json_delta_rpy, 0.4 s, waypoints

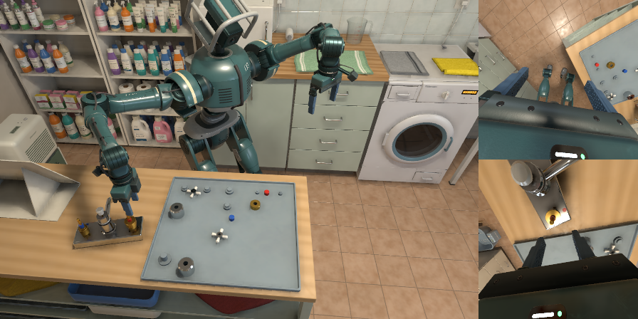R 283 -598 1002, 0 -1 -100, -72 70 0, 53. L 494 86 1192, 0 0 -100, 0 -100 0, 110. Base. Camera 1053 -779 1837, -56 48 -68, 66 75 -2

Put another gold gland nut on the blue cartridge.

{"right": {"position": {"x": 44.1, "y": 84.0, "z": -10.1}, "rotation": {"roll": 0.2, "pitch": 0.0, "yaw": 28.1}}, "left": {"position": {"x": 0.3, "y": -0.1, "z": -0.1}}, "base": {"forward": 0.1, "left": 0.0, "turn_left": 0.0}}
